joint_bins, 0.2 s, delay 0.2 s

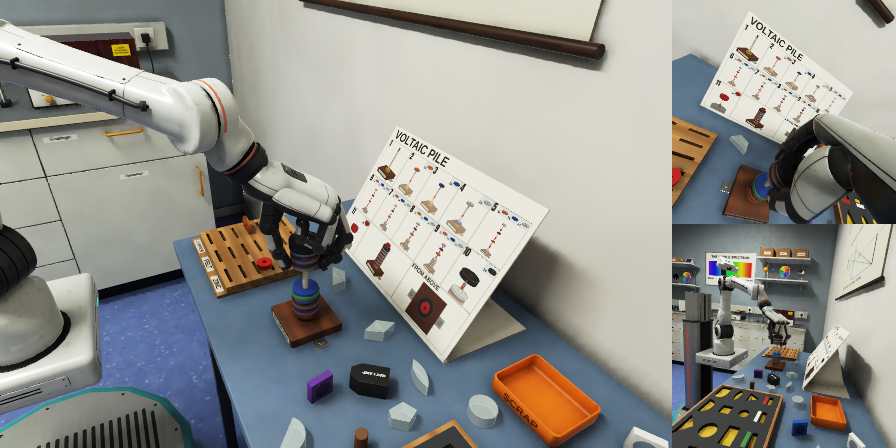R joints 34 -3 108 7 48 -46, 552 -252 148, 1 -1 -100, 98 -21 1, 41, tips 22 36 176, 34 98 178, 8 98 178, -14 61 79, -31 59 72. Torso joints 350. Camera 326 -806 576, 39 76 -52, 90 -45 2

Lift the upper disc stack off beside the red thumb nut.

124 121 131 127 132 126 49 128 128 128 128 128 128 128 128 128 128 128 128 128 128 128 128
